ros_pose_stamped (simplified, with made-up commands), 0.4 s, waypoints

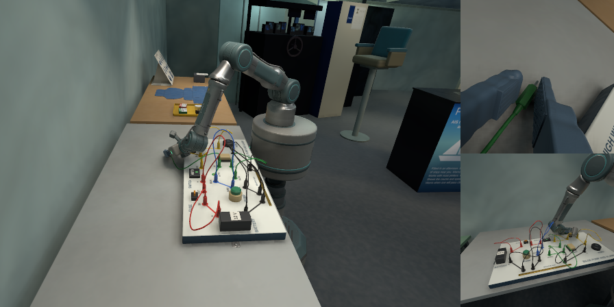R 506 339 21, 67 -53 -52, -53 -83 16, 19. Base. Camera 5 1491 629, 17 -88 -44, -97 -22 7
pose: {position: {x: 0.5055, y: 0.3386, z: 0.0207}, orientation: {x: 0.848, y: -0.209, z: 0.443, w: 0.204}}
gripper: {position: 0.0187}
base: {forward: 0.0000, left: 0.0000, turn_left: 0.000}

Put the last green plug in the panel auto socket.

pose: {position: {x: 0.5064, y: 0.3398, z: 0.0161}, orientation: {x: 0.847, y: -0.212, z: 0.442, w: 0.206}}
gripper: {position: 0.0128}
base: {forward: 0.0001, left: -0.0002, turn_left: 0.000}
